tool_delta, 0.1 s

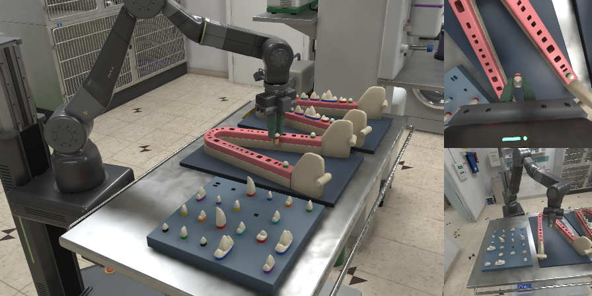R 129 518 1107, -1 100 0, 83 1 56, 18. Base. Camera 1494, -2 45 89, 100 5 0

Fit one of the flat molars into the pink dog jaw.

R504562500499500463482
